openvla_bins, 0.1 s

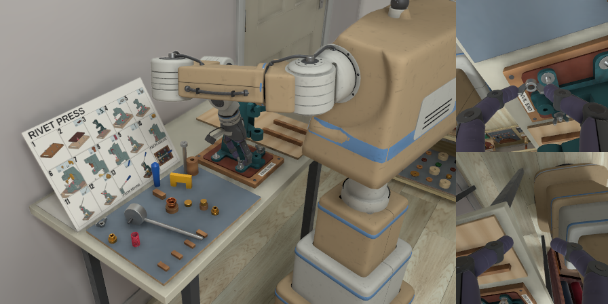R 408 -119 1523, -19 88 43, 56 46 -69, 45, tips 0 -31 146, 0 30 146. L 36 17 1336, 20 72 66, -60 -44 67, 29, tips 0 22 146, 0 -23 146. Base. Camera 853, 0 -83 -56

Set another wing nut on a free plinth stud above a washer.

128 128 128 128 128 128 90 128 128 128 128 128 128 113 119 138 128 112 116 29 128 128 128 128 128 128 128 128 128
